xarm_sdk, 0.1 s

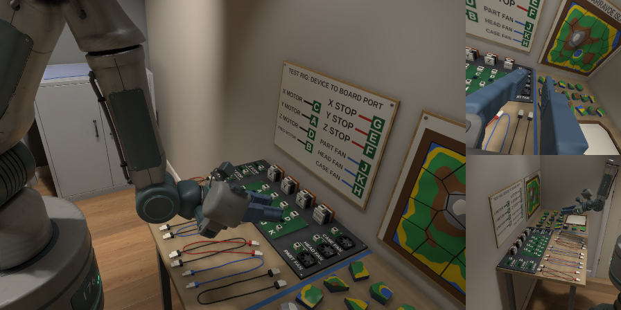R 575 -5 208, 93 18 -33, 22 -97 10, 29. Base. Camera 431 -500 628, 9 87 -49, 100 -8 5
arm.set_servo_cartesian([575.3, -4.8, 207.8, 163.4, -70.0, 28.3])
arm.set_gripper_position(275)
base.move(0.0, 0.0, 0.0)

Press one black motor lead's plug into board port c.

arm.set_servo_cartesian([575.6, -5.3, 183.3, 163.4, -70.0, 28.3])
base.move(0.0, 0.1, 0.0)
